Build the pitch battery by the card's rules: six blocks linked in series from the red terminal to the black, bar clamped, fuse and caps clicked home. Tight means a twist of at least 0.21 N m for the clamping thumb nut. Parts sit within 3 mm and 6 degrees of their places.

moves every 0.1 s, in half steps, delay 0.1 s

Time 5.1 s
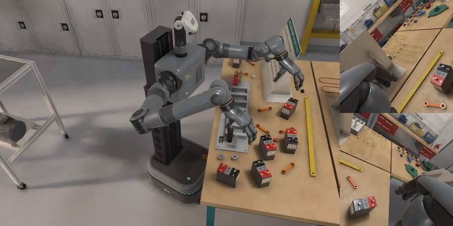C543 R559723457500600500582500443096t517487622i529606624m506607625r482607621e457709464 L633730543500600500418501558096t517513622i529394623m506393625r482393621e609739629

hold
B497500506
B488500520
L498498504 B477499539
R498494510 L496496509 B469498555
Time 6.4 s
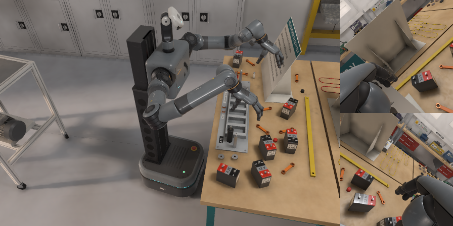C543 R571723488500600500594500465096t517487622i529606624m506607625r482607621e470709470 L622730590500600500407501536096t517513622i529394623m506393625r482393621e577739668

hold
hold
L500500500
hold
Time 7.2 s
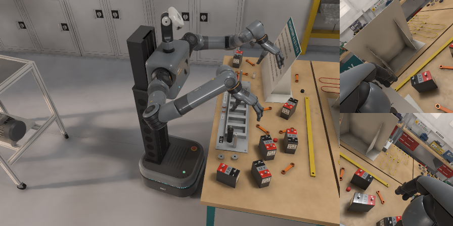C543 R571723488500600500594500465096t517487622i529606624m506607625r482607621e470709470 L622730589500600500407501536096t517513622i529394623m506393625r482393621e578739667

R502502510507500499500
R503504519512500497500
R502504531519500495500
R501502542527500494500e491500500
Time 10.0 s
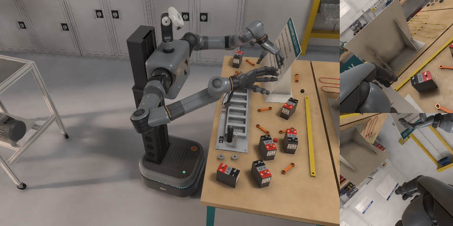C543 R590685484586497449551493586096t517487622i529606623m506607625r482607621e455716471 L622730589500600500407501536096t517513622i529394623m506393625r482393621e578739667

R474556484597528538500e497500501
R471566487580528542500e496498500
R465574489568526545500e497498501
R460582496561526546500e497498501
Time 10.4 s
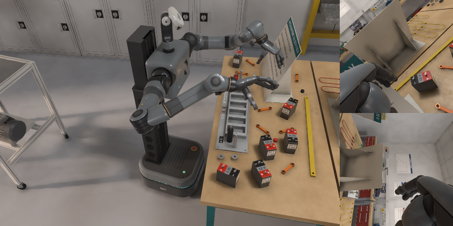C543 R585698481570550449570462560096t517487622i529606623m506607625r482607621e454716471 L622730589500600500407500536096t517513622i529394623m506393625r482393621e578739667

R456590500559528545500e497504501
R453590503556530546500
R452588505552528545500
R455574509546526540500
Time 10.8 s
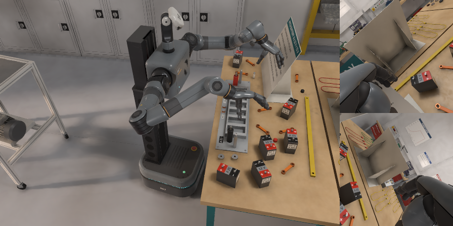C543 R573721482533590473593473524096t517487622i529606623m506607625r482607621e453717472 L622730589500600500407500536096t517513622i529394623m506393625r482393621e578739667

R458564510537524536500
R462548512528520530500
R467536510522516525500
R477524507516512518500
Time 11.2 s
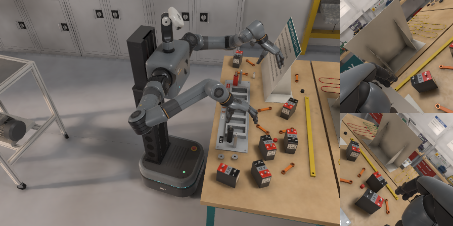C543 R564733485509599492599491504096t517487622i529606623m506607625r482607621e452718472 L622730589500600500407500536096t517513622i529394623m506393625r482393621e578739667

R485514504510506511500
R493506501504502506500
hold
hold
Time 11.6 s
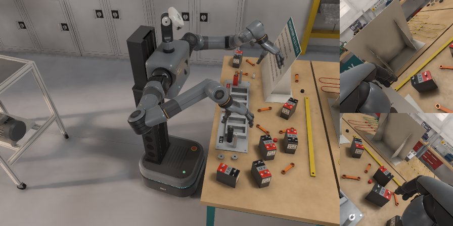C543 R560737486500600501600500498096t517487622i529606623m506607625r482607621e452717472 L622730589500600500407501536096t517513622i529394623m506393625r482393621e578739667

hold
Rm500497500
Rm500481498r501487502
Rm500453484r503461495
Ri500499500m500445461r505440469
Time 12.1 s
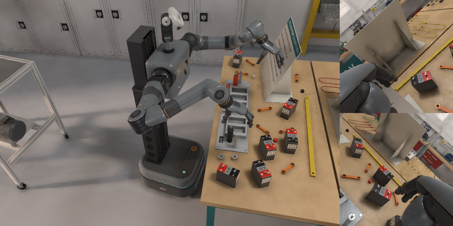C543 R560737486499600500600501498095t517487622i529606623m506593623r483598622e452717472 L622730589500600500407501536096t517513622i529394623m506393625r482393621e578739667

Rm500461456r503450451
Rm500485469r501477456
Rr500495476
Rm500500496
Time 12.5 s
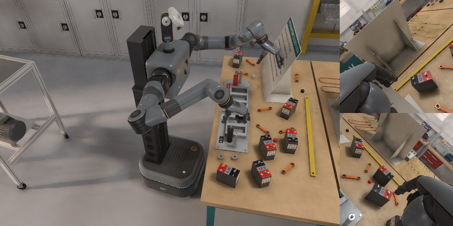C543 R560736486499600500600501498071t517487622i529605624m506544579r487540576e452717472 L622730589500600500407501536096t517513622i529394623m506393625r482393621e578739667

Rt500501500i500497501r500500496
R497514488500492500500t500506502i499488502 L502494516500508500500e494490524
R491532470500478500500t500512502i498484501 L503486538500518500500e485480548
R486554448500460500500t500514501i499487500 L506480566500532500500e476482566
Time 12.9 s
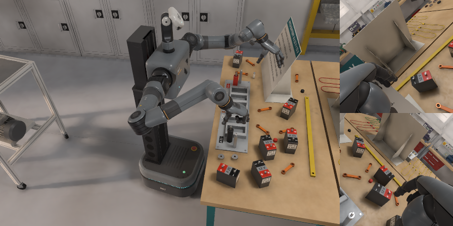C543 R560737485499600500600501501067t517489622i528600625m506544575r487540567e452718472 L622729590500600500408501538096t517513622i529394623m506393625r482393621e577738669

R481570428500446500500t500511500i499490500 L509480585499542502500e466498568
R478582416500440500500t500509499 L508494578499538502500
R477584413498438499500t500501500 L505512554500526500500
R479586414497438501500t500511500i499488499m500500498r500500499 L503518528502514501500
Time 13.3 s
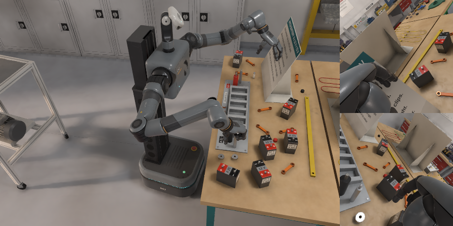C543 R556754469500600501591500541042t517505624i527584625m506544575r487540566e451731472 L623727607500600499422501563096t517513622i529394623m506393625r482393621e571737682

R479582414497438501500t500504500i500499500m500499500r500500501
R481568428498448499500t500510500i499493499m500499499r500500499
R484552447500460500500t500499500i501505500m500500501r500500501
R491528470497476501500 L498500504
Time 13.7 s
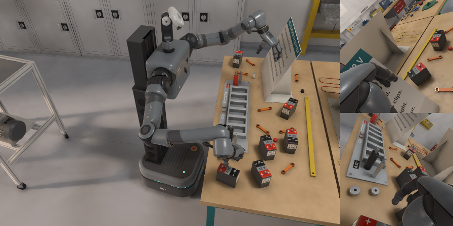C543 R552770452501600501567499574031t517513624i526577625m506543574r487540566e460739472 L624728609500600500425500566096t517513622i529394623m506393625r482393621e569739685

R498510490
Ri500502500 L499500502
hold
R500498500500500500500
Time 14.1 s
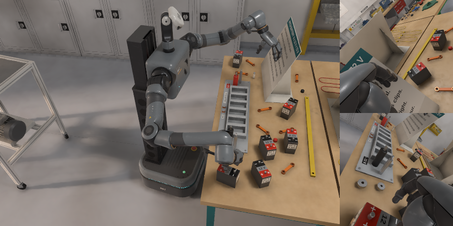C543 R551772450500600500561500579037t517510624i527582625m506544575r487540567e464740472 L624728610500600500425500566096t517513622i529394623m506393625r482393621e569739685

hold
R500502500
R497510497
R495518496
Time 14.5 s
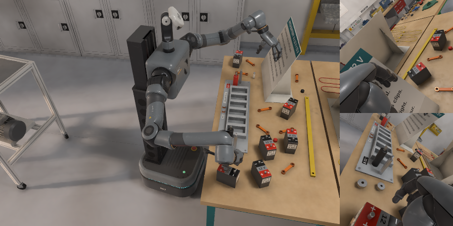C543 R551773450500600500561500579037t517510624i527583625m506544575r487540567e464740472 L624729609500600500425500566096t517513622i529394623m506393625r482393621e569739685

R495524496
R497526497
R499528497
R500526500499500502500
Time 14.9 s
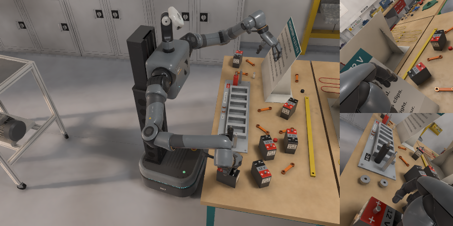C543 R550778449500600500561500579037t517510624i527583625m506544575r487540567e463741472 L624728609500600500425500566096t517513622i529394623m506393625r482393621e569739685

R500524500
R500518500500500500500
R498510499
hold
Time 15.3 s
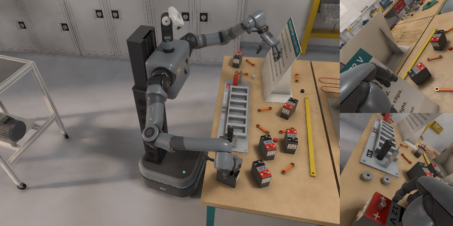C543 R550782449500600500561500579037t517510624i527583625m506544575r487540567e464743473 L624729609500600500425500566096t517513622i529394623m506393625r482393621e569739685

hold
R501502503t500501500i500499500
Rt500506500i500493500
R500502500t500511500i499488500
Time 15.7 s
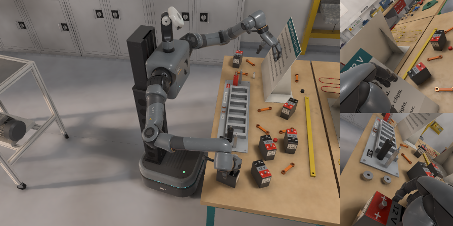C543 R550783449500600500561500579037t517510624i527582625m506544575r487540567e464744473 L624728609500600500425500566096t517513622i529394623m506393625r482393621e569739685

Rt500510500i499488500
Rt500505500i500501500
R500496500t501508499i499488498m500500498r500500499
R500480500t502521495i498476493m500500497r500500497
R501456503t502530492i497467489m500500497
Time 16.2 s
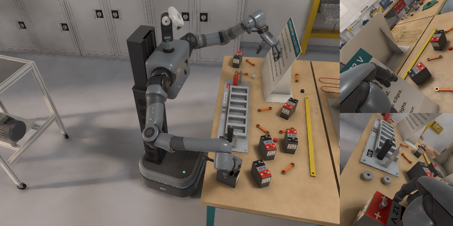C543 R550783449500600500561500579027t517516624i526577625m506544575r487540567e464744473 L624728609500600500425500566096t517513622i529394623m506393625r482393621e569739685

R502424510t503530492m500500497r500500497
R505400524t505534490i497467488m500500497r500500497
R511390549500498500500m500500497r500500497
R515398570500496500500i497467488m500500497r500500497
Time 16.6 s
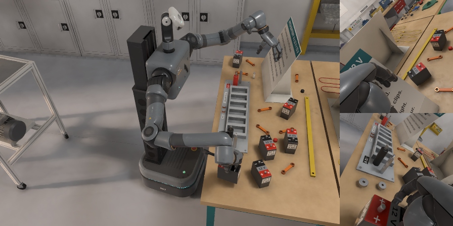C543 R551771451500600500561500579025t514517624i526574625m506544571r487540563e463740472 L624729609500600500425500566096t517513622i529394623m506393625r482393621e569739685

R521418588500494500500
R523436597500494500500t508533490m500500497r500501497
R525450603502494501500e510492498
R525460607503494499500m500500497r500501498e514494497
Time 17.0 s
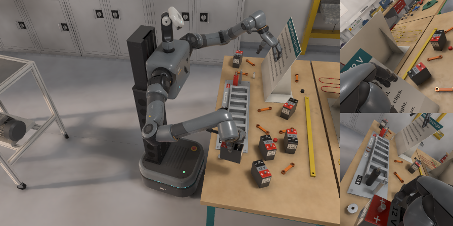C543 R555754468499600500558501581025t513518624i526574625m506544567r487541559e465736471 L624729609500600500425500566096t517513622i529394623m506393625r482393621e569739685

R526468610501494498500e522500499
R527474612501494498500t508533490m500501498r500501499e529502499
R527480612501494498500e537504501
R527484612502494501500e545506502
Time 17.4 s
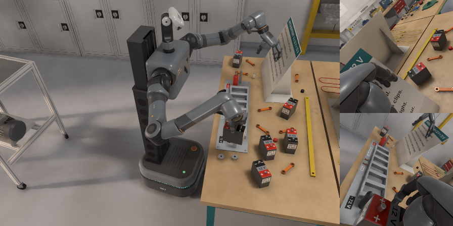C543 R561748491500600500555501584025t515518624i526574625m506544564r487542557e469735470 L624729609500600500425500566096t517513622i529394623m506393625r482393621e569739684

R527488612502494501500e549506504
R527492612501494498500
R527494612501494498500
R527496612501494498500
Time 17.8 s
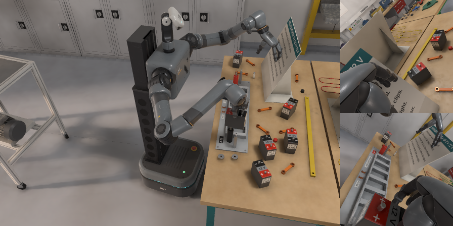C543 R567748515499600499551501586026t516517624i526574625m506545564r487542557e480737471 L624729609500600500425500566096t517513622i529394623m506393625r482393621e569739685

R527500614501494498500
R527502614503494499500
R527504612503494499500
R528506610501494498500
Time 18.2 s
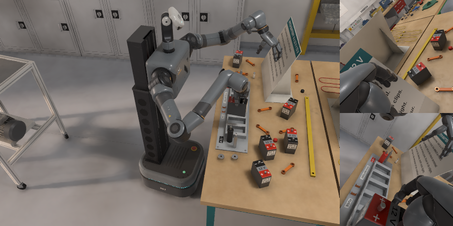C543 R572749536499600499547501588026t516517624i526574625m506545564r487542557e495739476 L624729609500600500425500566096t517513622i529394623m506393625r482393621e569739684

R528508610501494498500
R526510610501494498500
R525512612501496498500
R526514610501496498500
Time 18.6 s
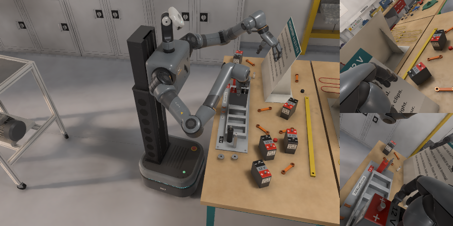C543 R579752562499600500543501590026t516517624i526574625m506545563r487542557e511740484 L624729609500600500425500566096t517513622i529394623m506393625r482393621e569739684

R528516610501494498500
R527520608501494498500
R527522608501494498500
R525526607503494499500
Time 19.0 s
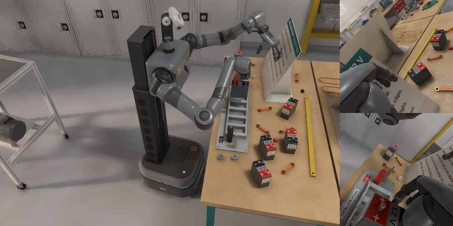C543 R584757586499600499539501592026t516517624i526574625m506545563r487542557e525741498 L624729609500600500425500566096t517513622i529394623m506393625r482393621e569739684

R524530604503494497500
R524536595502496496500
R519536572501496498500
R512534547
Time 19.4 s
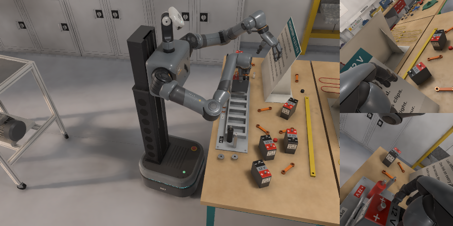C543 R590765608499600500535501594026t516517624i526574625m506545563r487542557e535742513 L624729610500600500425500566096t517513622i529394623m506393625r482393621e569739685

R506518522
L497498497
R500492496501500498500
hold
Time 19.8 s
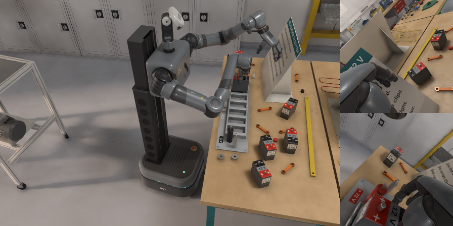C543 R592771614499600500534501594026t516517624i526574625m506545563r487542557e537743519 L624729610500600500425500566096t517513622i529394623m506393625r482393621e569739684

hold
R504492502502502510500 L497498501
R507492499504504517500
R505496498504504517500
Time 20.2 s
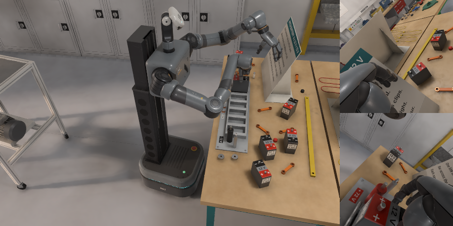C543 R592771614497600500535501594026t516517624i526574625m506545563r487542557e537744519 L624729609500600500425500566096t517513622i529394623m506393625r482393621e569739684

R503502499504502515500
R500504500
R498502499
R498500499
